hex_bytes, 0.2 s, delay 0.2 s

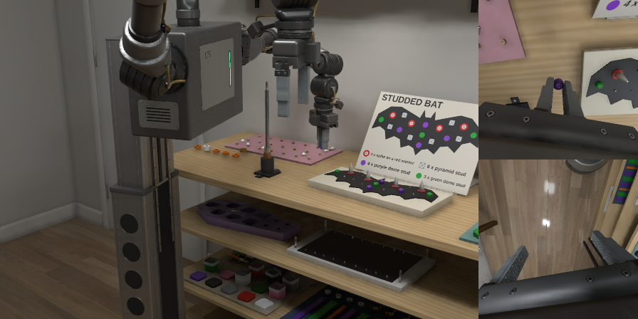R 97 228 1095, 0 100 0, 38 0 92, 110. L 284 577 2042, 0 100 0, 47 0 -88, 16. Base. Camera 679, -1 29 96, 100 2 0

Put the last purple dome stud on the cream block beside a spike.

8008008008008008000007DEA4B7FF800800800FFF800800800
